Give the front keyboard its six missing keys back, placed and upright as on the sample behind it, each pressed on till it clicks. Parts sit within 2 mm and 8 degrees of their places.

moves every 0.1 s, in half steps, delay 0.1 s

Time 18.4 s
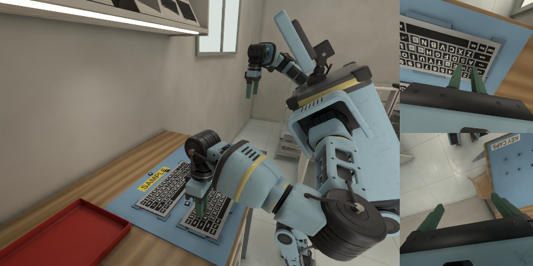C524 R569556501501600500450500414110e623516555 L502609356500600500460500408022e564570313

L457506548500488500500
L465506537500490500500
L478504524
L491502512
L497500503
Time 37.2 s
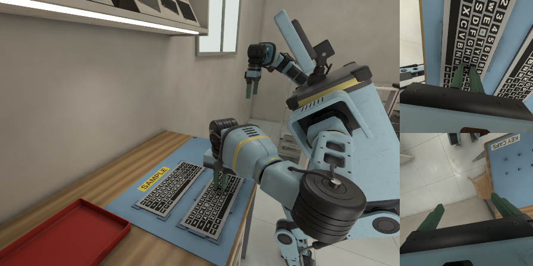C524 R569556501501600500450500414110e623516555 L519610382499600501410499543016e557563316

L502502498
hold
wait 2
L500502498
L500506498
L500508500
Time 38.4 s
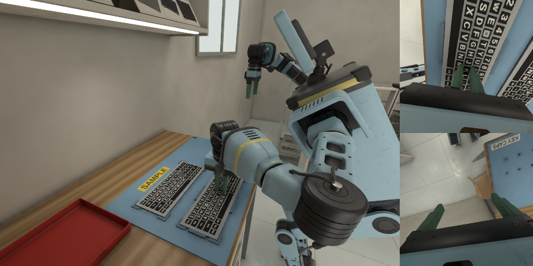C524 R569556501501600500450500414110e623516555 L519612381500600500409500542016e558564315

hold
hold
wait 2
L500498500
L500494500500500500488
hold
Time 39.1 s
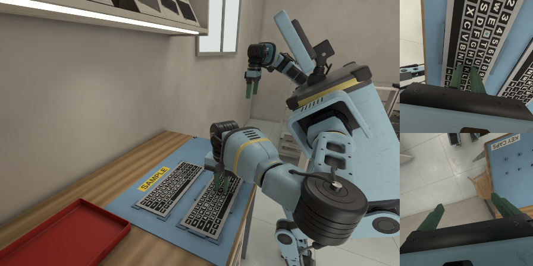C524 R569556501501600500450500414110e623516555 L519612381500600500409500542020e558564315

hold
hold
hold
hold
hold
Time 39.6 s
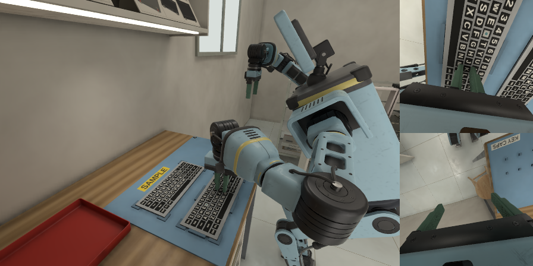C524 R569556501501600500450500414110e623516555 L519611381500600500409500542009e558564315

hold
hold
L500506500
L500510500
L500514500
L500520500
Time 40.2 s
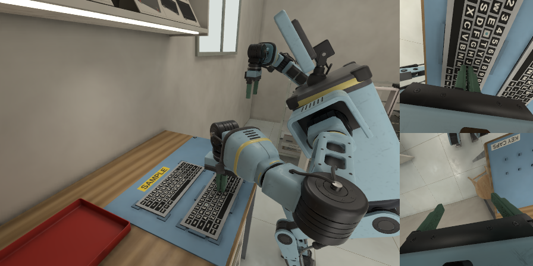C524 R569556501500600500450500414110e623516555 L519611381500600500409500542005e558564315

L500522500
hold
hold
L500508500
L500498500
L500494500
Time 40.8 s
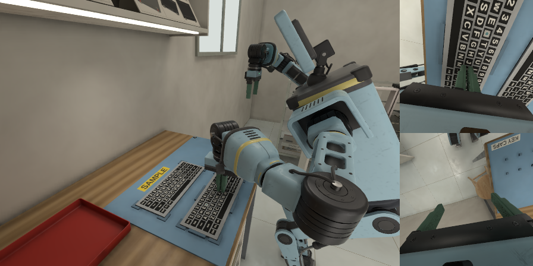C524 R569556501501600500450500414110e623516555 L519612381500600500409500542005e558564315

Le502508498
L500498500e499518504
Le499522504
Le502526502
Le502524502
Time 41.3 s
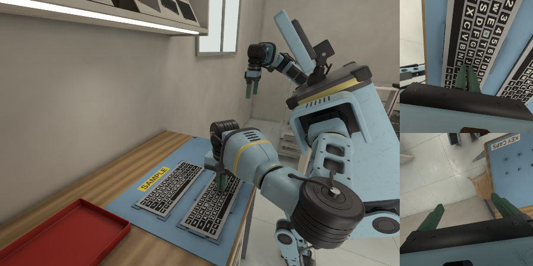C524 R569556501501600500450500414110e623516555 L519611381500600500409500542005e558567316

L500500500e501530504
Le501534506
Le500540510
Le499544512
Le499546516
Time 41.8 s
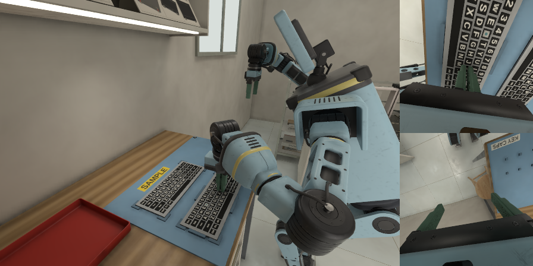C524 R569556501501600500450500414110e623516555 L519611381500600500409500542005e558576318

L500500498500500502517e500548520
L500488502
L498472508500502500500
L497466514
L496472520500502500500
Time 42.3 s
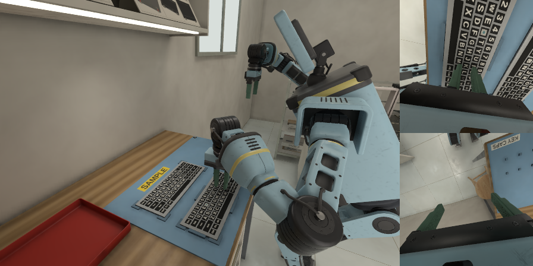C524 R569556501501600500450500414110e623516555 L519607382500600500410500543022e557582321

L495476523500502500500
L495478523500502500500
L493478521500502498500
L493476523500502498500e477466509
L492474529502504500500e469510528
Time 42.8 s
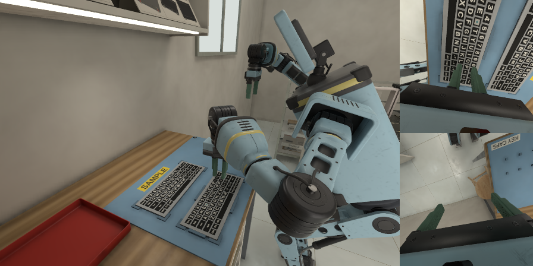C524 R569556501501600500450500414110e623516555 L517601388500600500410500545022e550569322

L491470539e456542550
L490470547500504500500e449526556
L488468546500506500500e456490544
L488468545500506500500e461472537
L488468555500506500500e458470544
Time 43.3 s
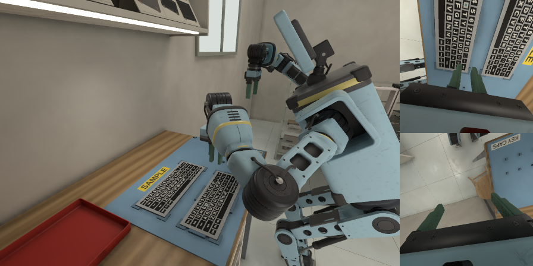C524 R569556501501600500450500414110e623516555 L515592399500600500413500548022e539571332

L485468568500506500500e453468555
L483466576502508500500e453468564
L480466584502510500500e453468574
L475470603500512500500e451464594
L471474623500512500500e454452609
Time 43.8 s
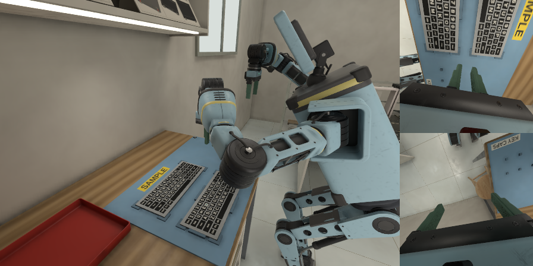C524 R569556501501600500450501414110e623516555 L510583419500600500416500555022e527563349

L471486633502514500500e464440607
L471500631502514500500e477432604
L470514629502514502500e486446610
L467530630502514502500e492476619
L469554630502514500500e498512622
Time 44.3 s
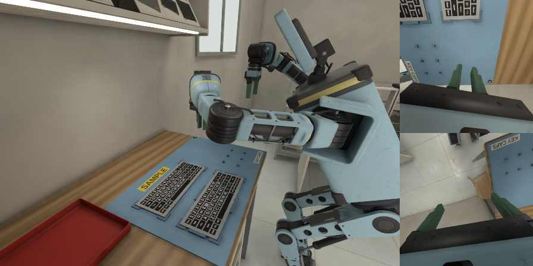C524 R569556501501600500450501414110e623515555 L502582454500600499424501565022e518548378

L469572632502514500500e507528628
L472586627502512500500e517532627
L474590617504512501500
L480586594502510500500
L485570566502508500500
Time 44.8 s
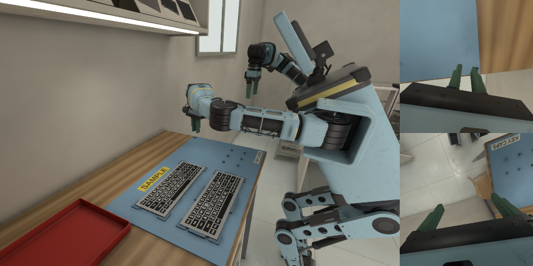C524 R569556501501600500450500414110e623516555 L494602487501600499432501574022e521553413

L491546539
L496526518
hold
hold
hold
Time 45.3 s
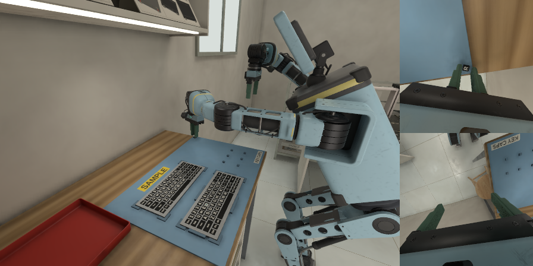C524 R569556501501600500450500414110e623516555 L492610494500600500434500575022e526558425

hold
hold
L500510500
L502516500500500500496
L502514500
hold
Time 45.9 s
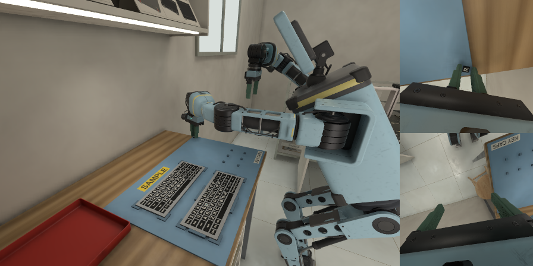C524 R569556501501600500450500414110e623516555 L493612494500600500434500575021e526559425

hold
L500500500500500500496
hold
hold
L500492500
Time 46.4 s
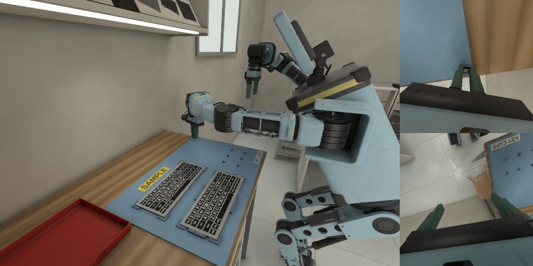C524 R569556501501600500450500414110e623516555 L493613494500600500434500575015e526560425

L500482498
L501476494500496500500
L501476488500490500500
L503480466500474500500
L507486440500454500500
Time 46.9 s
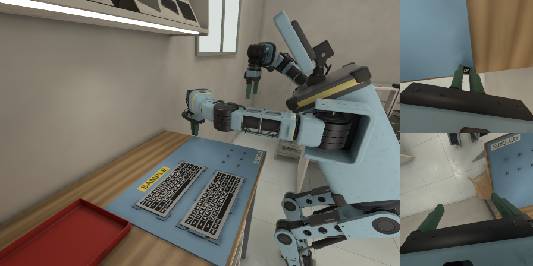C524 R569556501501600500450500414110e623516555 L493608493500600500430500571015e525558423

L509492412498432500500e467498399
L511496394498416498500e470498383
L512498378500404498500e476500368
L512502370498398498500
L513500366498394498500
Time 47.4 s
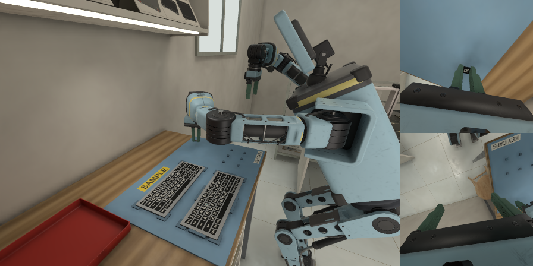C524 R569556501501600500450500414110e623516555 L496606466499600501400499507015e518557395

L515500366498394498500
L515500366498394498500
L513500364498392498500e534498370
L513500366498394498500e543492378
L515500366498394498500e555492379
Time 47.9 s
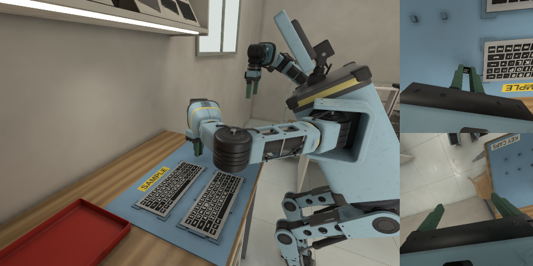C524 R569556501501600500450500414110e623516555 L499606430499600501440500420015e522559360

L515500366498394498500
L513500368498394500500
L513504368498394500500
L512506370500396498500
L513510374500400498500
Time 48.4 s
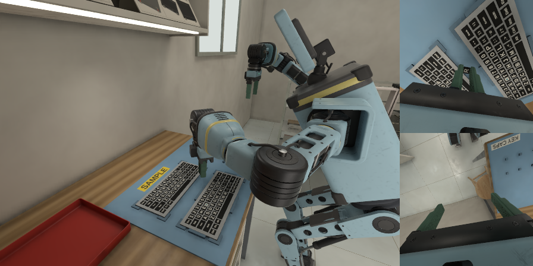C524 R569556501501600500450500414110e623516555 L503607394499600500534500406015e540557329

L512512380498406500500
L510512400498420500500e570494452
L506510424500438500500e553500464
L504508454500462500500
L501504478500482500500
